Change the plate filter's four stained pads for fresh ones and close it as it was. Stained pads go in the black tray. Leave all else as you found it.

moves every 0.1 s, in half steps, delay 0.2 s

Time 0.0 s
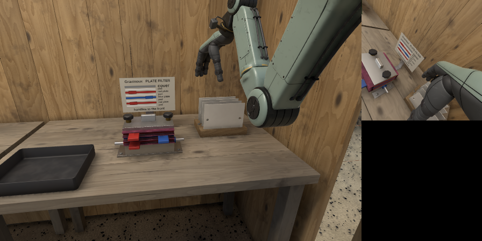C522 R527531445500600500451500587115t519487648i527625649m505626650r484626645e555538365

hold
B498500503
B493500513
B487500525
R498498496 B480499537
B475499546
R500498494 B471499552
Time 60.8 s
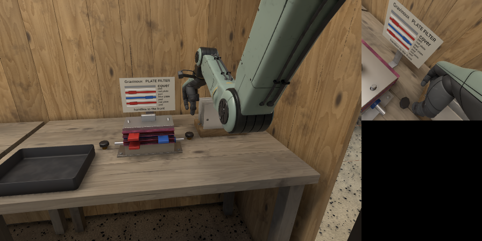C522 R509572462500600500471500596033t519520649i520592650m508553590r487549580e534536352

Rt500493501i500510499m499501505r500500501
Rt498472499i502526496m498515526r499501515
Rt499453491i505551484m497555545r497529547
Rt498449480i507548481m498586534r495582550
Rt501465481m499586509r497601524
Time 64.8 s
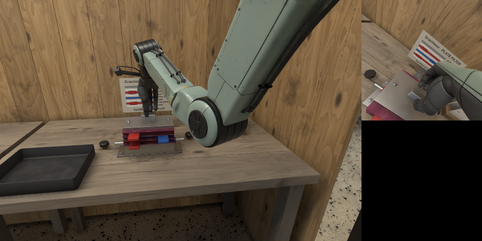C522 R464568440500600500488500599027t520534647i527579649m505582649r484582645e517538343

R500524500t499492502i500500501m500497501r500495500
R500514500m500496501r500495500
Ri500495500m500495500r500495500
Rm500495500r500495500
Ri500496500m500494499r500495500
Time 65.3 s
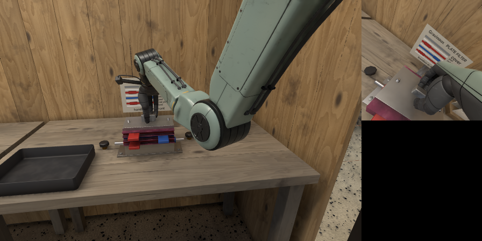C522 R464573440500600500488500599027t519530649i527576650m505576650r484575645e518538341

Ri500495500m500495500r500495500
Ri500495500m500499500r500500499
R500500498i500498500r500501500
Rt501515497i500494497m500496498r500498499
Rt503528492i499486494m500492496
Rt504535487i499481492m500489495r501495498
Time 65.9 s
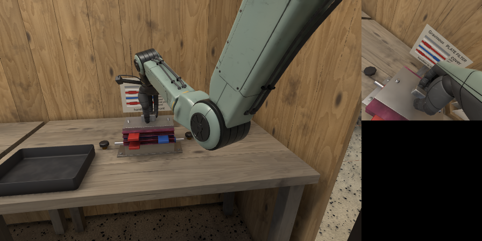C522 R464573441500600500488500599023t519530649i527571650m505572650r484572645e518538341

Rt503529489r501495498
Rt504529489i500480492m501488496
Rt504529489r500496499
Ri499480492
Rt503530488
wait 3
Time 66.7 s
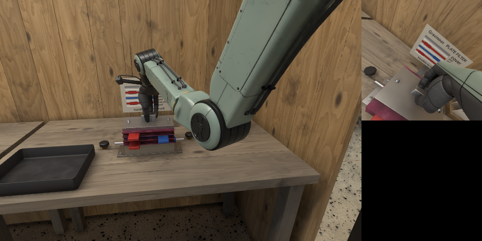C522 R464573441500600500487500599012t520539647i527569649m505570650r484570645e518539341

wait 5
R500488498
R500472498
R500446498
R500426498
R502426498
R504440500
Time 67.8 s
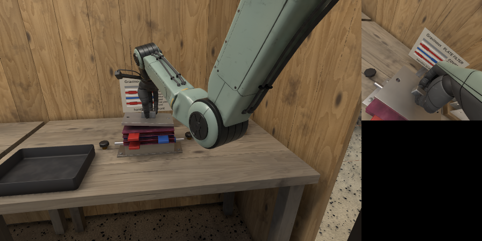C522 R465565440500600500488500599012t518538647i527569649m505570650r484570645e517538343

R524460502
R556480505
R590494507
R612500509500498500500
R618508507
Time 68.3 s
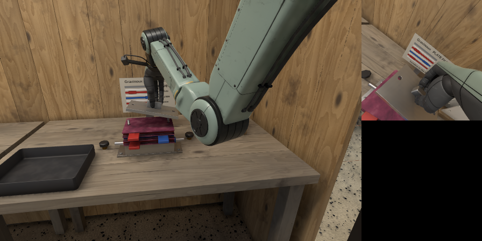C522 R476557441500600500488500599012t520538647i527569650m505569650r484569645e521538343

R616512507500498498500
R616516507502498498500
R616518507
R618520507500498500500
R618522507
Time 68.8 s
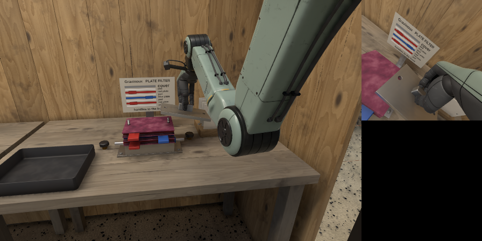C522 R509563444500600501485499599012t520538647i527569650m505569650r484569645e534542338

R616526505500498498500
R614528507502498498500
R612530507502498498500
R612532507
R612534507500498498500
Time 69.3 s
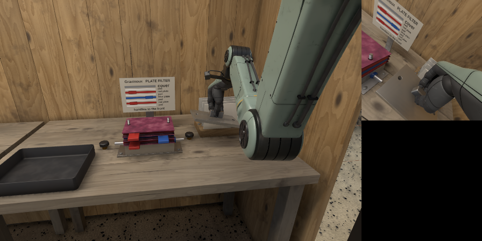C522 R541572446500600501483499599012t520538647i527569650m505569650r484568645e544543336

R612538507m501489494
R608542507502498498500
R604546505
R592550505
R576552503
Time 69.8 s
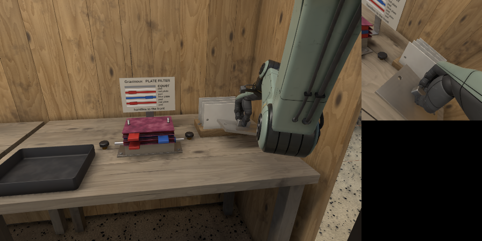C522 R572585449500600502481498598012t520538647i527569650m506569650r484568645e553541339

R550544503
R524532500
R504514500
hold
hold
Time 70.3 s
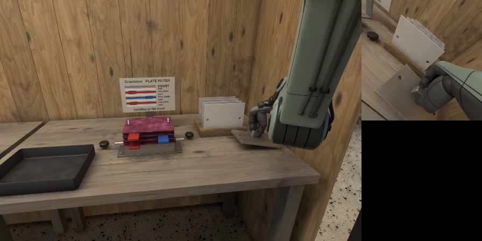C522 R584597450500600502481498598012t520538647i527569650m506569650r484568644e558539342

hold
hold
hold
R500492498
hold
Rt502531488r500499500
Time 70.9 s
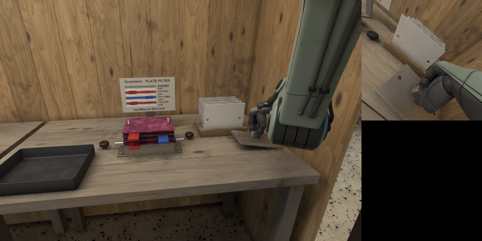C522 R584597450501600502481498598012t520538648i527569650m506569650r484568644e558540342

hold
hold
R496492500502500492500
R492492500502500482500
R492496498502498476500
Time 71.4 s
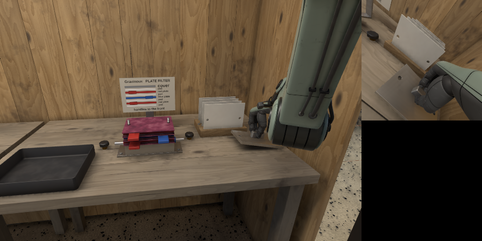C522 R584596450503600502481498598012t520538648i527569650m506569650r484568645e557540341

R492500498504498478500
R494508498502500486500
R498514500500500494500
R500516500500500498500
R500514500t501524491i500485494m500492495r500499500
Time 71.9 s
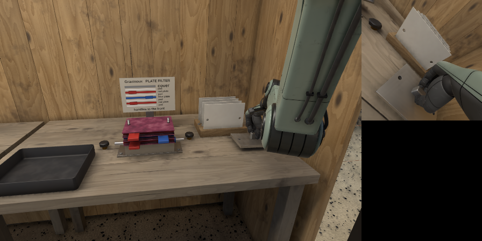C522 R583599450518598504480499598012t520538648i527569650m506569650r484568645e553542338

R500506498t500508498i500495499m500497499
R498500498t500499500i500501500m500501500r500501500
hold
Rm500501500r500501500
R500500498500500500500t500500499i500501500m500501500r500502500
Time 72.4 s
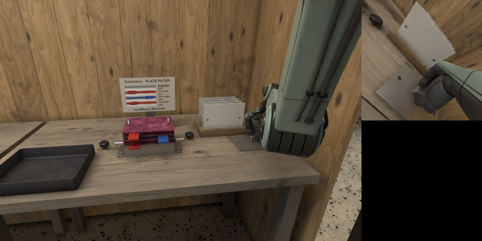C522 R583601450518598505480499598016t520536648i527571650m506570650r484569645e553542338

Rt500498500i500503500m500503500r500504500
Rt500494500i500508500m500508500r500509500
Rt500491501i500511500m500512500r500511500
Rt500492501i500510500m500511500r500511500
Rt500496501
Rt499500500
